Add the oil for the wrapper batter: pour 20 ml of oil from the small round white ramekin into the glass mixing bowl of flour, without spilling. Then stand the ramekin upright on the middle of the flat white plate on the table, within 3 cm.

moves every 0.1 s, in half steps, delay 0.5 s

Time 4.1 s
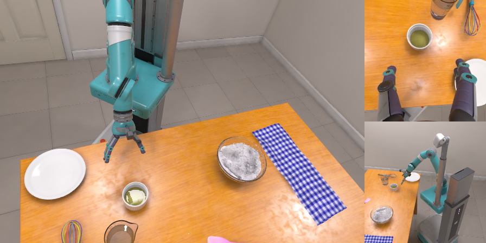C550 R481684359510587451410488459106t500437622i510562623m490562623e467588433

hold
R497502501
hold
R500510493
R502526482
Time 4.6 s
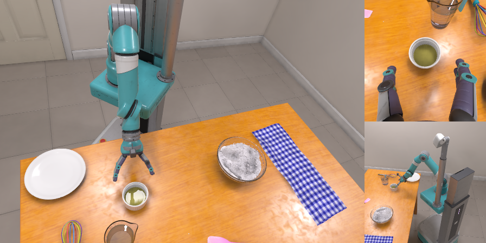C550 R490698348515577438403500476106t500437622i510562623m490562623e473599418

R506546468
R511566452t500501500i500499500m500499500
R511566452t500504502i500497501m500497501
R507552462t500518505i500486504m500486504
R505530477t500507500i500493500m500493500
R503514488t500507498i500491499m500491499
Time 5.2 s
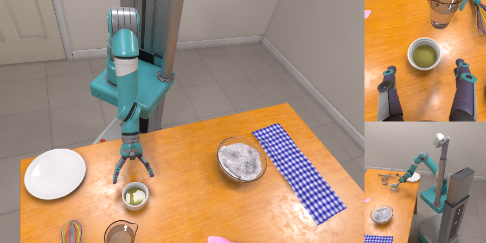C550 R490700346515577438403500477106t500437622i510562623m490562623e473601416

R501506494t500491497i500495497m500495497
Rt500489498i500493498m500493498
Rt500491499i500490499m500490499
Ri500488500m500501500
Rt500509502i500496501m500496501
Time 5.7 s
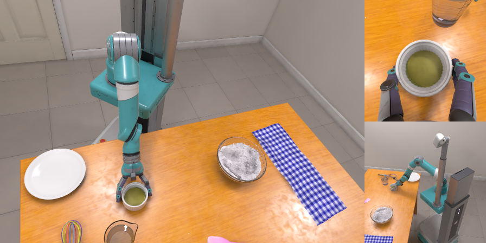C550 R492713337515577438403500477095t500445625i510555625m490555625e475614405

Rt500527504i500487500m500485500
Rt500541502i500475498m500472498
Rt500541499i500468495m500469496
R502490501t500537497i500463492m500464493
R505474503t500537496m500463493
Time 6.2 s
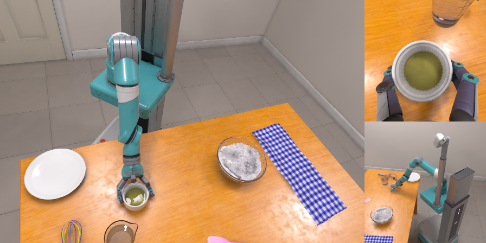C550 R492715336515577438403500477092t500437622i510544623m490544623e476615405

R525454509500494500500
R550436517502488501500i500463493
R572432524502484501500
R586440528502482501500
R594452530502478501500
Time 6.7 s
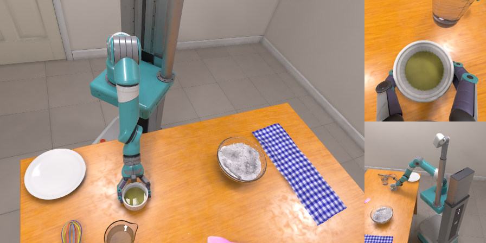C550 R492714336515577438403500477079t500450624i510543623m490544623e476615405

R600458532503476499500
R600464532501478498500
R600470532501478498500
R602474533500476500500
R605478535498472503500
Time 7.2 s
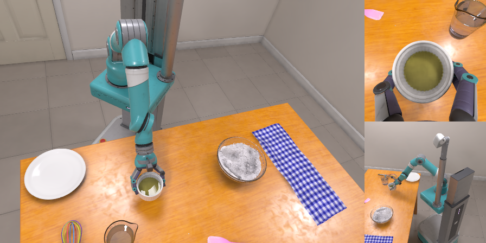C550 R506700340521578440406499467079t500449623i510542623m490543623e480605414

R599482533496470507500
R591486531494468510500
R584488528493466512500
R576490526493464512500
R570492524490464513500
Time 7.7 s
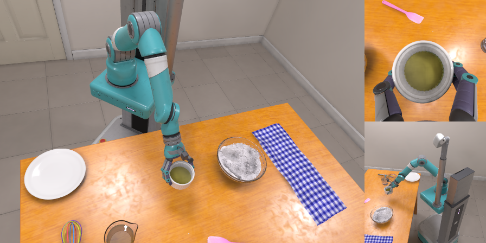C550 R529692348531578446413500450079t500449623i510542623m490543623e488603420

R566494522490466513500
R565496521490466513500
R563496520490466513500
R558496520490466513500
R558498520487466513500
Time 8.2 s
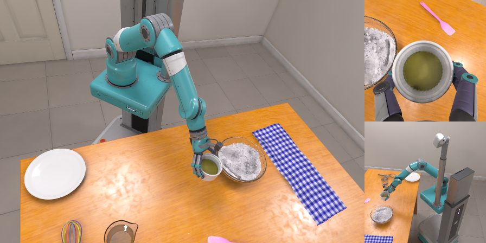C550 R555688356539579453434489426079t500449623i510542623m490543623e497605424

R557498519487466513500
R554498519487466513500
R544498516489470510500
R533498511491478506500
R519500507495488504500
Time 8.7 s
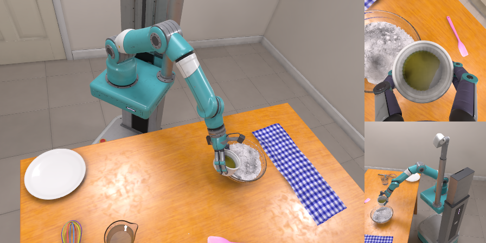C550 R571687361543580458461475411079t500449623i510542623m490543623e505611425

hold
hold
hold
hold
R500498500
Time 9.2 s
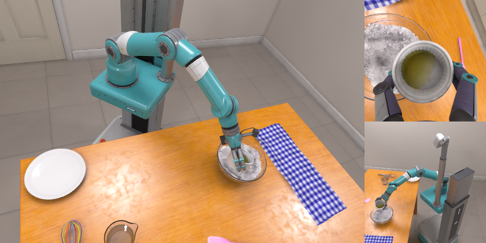C550 R584687365546581462489463408079t500449623i510542623m490543623e511617426

hold
hold
hold
hold
R500498500498494503500
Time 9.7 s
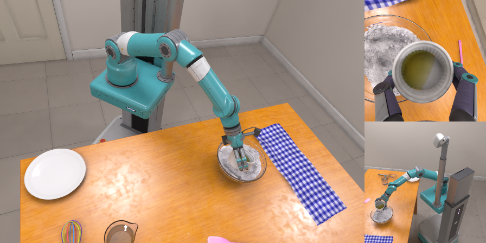C550 R585688366546581462491462408079t500449623i510542623m490543623e511618426

R501496498494488506500
R504496498489480510500
R507494497485472512500
R508494498483468513500
R508494498480468513500
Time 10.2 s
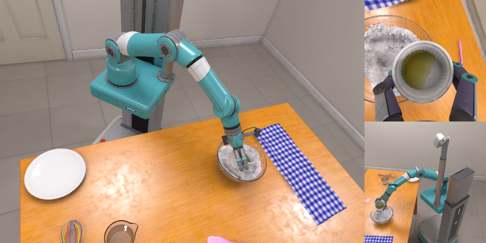C550 R585688366546581462491462408079t500449623i510542623m490543623e512618426

R507496500480468513500
R509496501481468512500
R509494501481468512500
R508494503481470512500
R508494503480472509500
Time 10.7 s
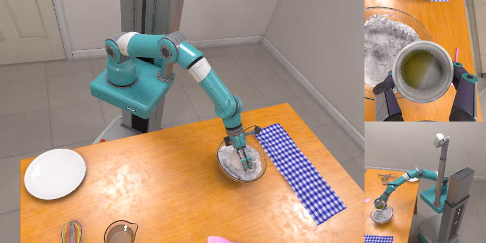C550 R587687365546581463513453413079t500449623i510542623m490543623e512619425

R506496501481474507500
R505494503481474507500
R506494506481476507500
R506496506481478505500
R506496506480478502500
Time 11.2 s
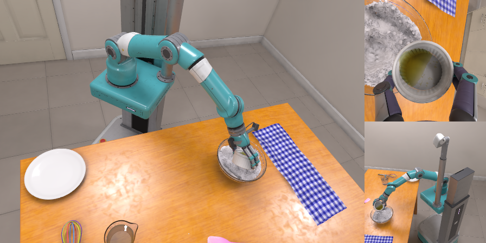C550 R589686365547580462542442430079t500449623i510542623m490543623e513620425

R504496505479480499500
R503496507479482499500
R503496507482486498500
R501496506485488498500
R500496504488490497500
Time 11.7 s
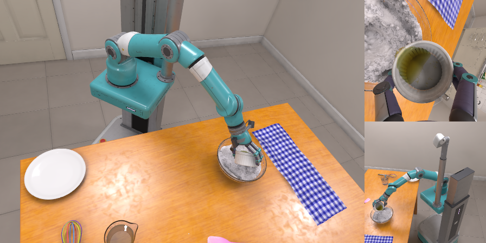C550 R591685366551576460559435452079t500449623i510542623m490543623e513619426

R500496504488492497500
R501498503491494499500
R501500503494496499500
hold
hold
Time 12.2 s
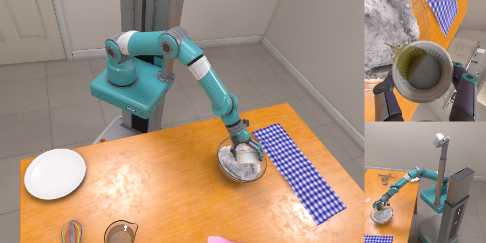C550 R592684367558569456564428472079t500449623i510542623m490543623e512616428

hold
hold
hold
hold
hold
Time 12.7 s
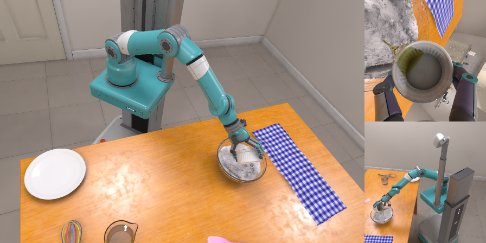C550 R593684368562564454564425482079t500449623i510542623m490543623e512615428

hold
R498498499506504501500
R496500495515512502500
R495502490528522504500
R491504488538532503500
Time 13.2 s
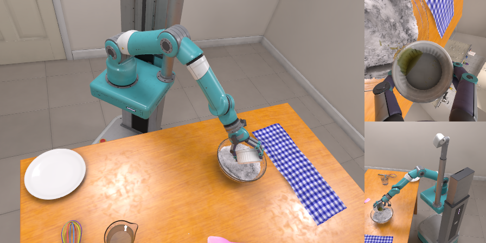C550 R592684368562564454564425482079t500449623i510542623m490543623e512615428

R489502491542540498500
R485504493540546492500
R480502495536548487500
R473502495534550483500
R460500496530552481500
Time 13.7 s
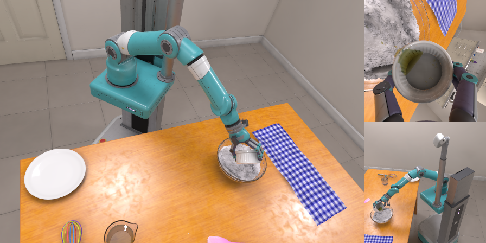C550 R592685367557570456563429469079t500449623i510542623m490543623e512616428

R447498498528552482500
R429494496524552480500
R414494494523554479500
R394496493523556479500
R380498492520556479500
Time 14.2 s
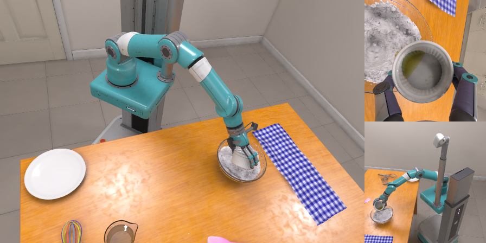C550 R587686365547580462536444425079t500449623i510542623m490543623e512619425

R369498491516554482500
R367498490513552482500
R367500490512550484500
R364502488511550486500
R363502490510550485500
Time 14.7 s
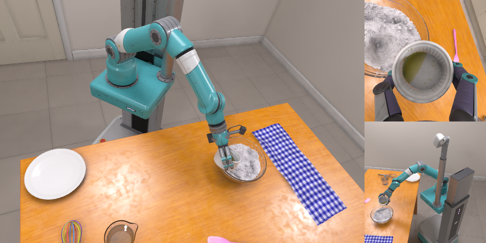C550 R571685364544580459491459409079t500449623i510542623m490543623e502607427

R363504490507550485500
R361506489506550487500
R360508486505550489500
R360508486505548489500
R361508489502548489500
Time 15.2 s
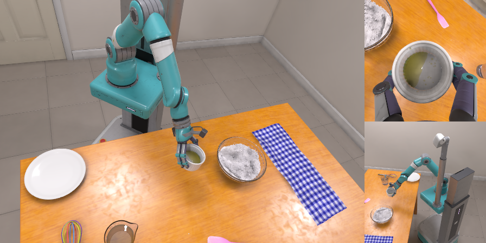C550 R534685362535579450440478423079t500449623i510542623m490543623e487595429

R362510487501546491500
R362512487501546494500
R364514488501544494500
R364516488500544496500
R365520489499542497500
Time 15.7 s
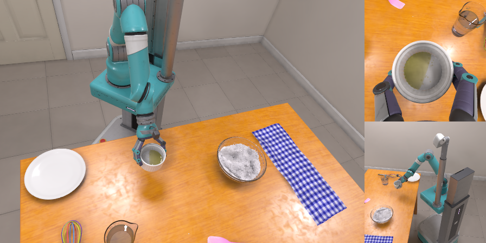C550 R503687359522579442412490453079t500449623i510542623m490543623e474591431

R365524489501540498500
R366526488500536500500
R368532489500534500500
R375542488499530502500
R390548491501526503500
